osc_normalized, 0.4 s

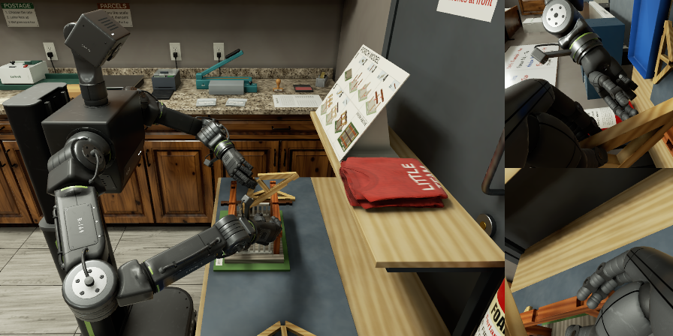R 524 -155 214, -2 96 -29, 90 -11 -41, 24, tips 13 21 105, 19 58 106, 5 58 105, -8 34 56, -18 33 50. L 484 -71 276, 78 -16 -61, 4 98 -20, 7, tips 12 -30 104, 18 -49 106, 4 -50 105, -8 -34 56, -18 -33 50. Base. Camera 481 -918 812, 0 87 -50, 100 0 0

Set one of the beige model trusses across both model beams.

[-0.110, -0.175, 0.021, -0.153, -0.322, 0.265, 0.40, 0.000, 0.000, 0.000, 0.000, 0.000, 0.000, 0.000, 0.000, 0.000, 0.000, 0.000, 0.000, 0.000, 0.000, 0.000, -0.046, 0.171, -0.017, 0.145, 0.429, -0.010, 1.00, 0.000, 0.000, 0.000, 0.000, 0.000, 0.000, 0.000, 0.000, 0.000, 0.000, 0.000, 0.000, 0.000, 0.000, 0.000, 0.000, 0.000, 0.000]
